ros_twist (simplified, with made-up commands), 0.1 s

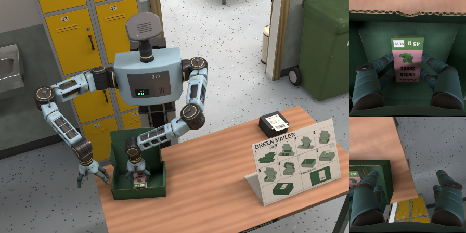R 446 -296 937, 0 0 -100, 1 -100 0, 112, tips 19 -66 131, 19 65 131, -19 66 131, -19 -66 131. L 382 -97 857, -1 0 -100, 0 -100 0, 53, tips 18 34 131, 19 -35 131, -19 -35 131, -19 35 131. Base. Camera 1525 137 2223, -76 -2 -65, 4 100 -8

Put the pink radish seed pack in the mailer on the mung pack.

right_twist: {linear: {x: 0.000, y: 0.000, z: 0.000}, angular: {x: 0.00, y: 0.00, z: 0.00}}
right_gripper: {position: 0.112}
right_thumb: {thumb_x: 0.000, thumb_y: 0.000, thumb_z: 0.000}
right_index: {index_x: 0.000, index_y: 0.000, index_z: 0.000}
right_middle: {middle_x: 0.000, middle_y: 0.000, middle_z: 0.000}
right_ring: {ring_x: 0.000, ring_y: 0.000, ring_z: 0.000}
left_twist: {linear: {x: 0.002, y: 0.001, z: -0.003}, angular: {x: 0.00, y: 0.00, z: 0.00}}
left_gripper: {position: 0.057}
left_thumb: {thumb_x: 0.000, thumb_y: 0.022, thumb_z: -0.001}
left_index: {index_x: 0.000, index_y: -0.022, index_z: 0.000}
left_middle: {middle_x: 0.000, middle_y: -0.023, middle_z: 0.000}
left_ring: {ring_x: 0.000, ring_y: 0.023, ring_z: 0.000}
cmd_vel: {linear: {x: 0.000, y: 0.000}, angular: {z: 0.00}}
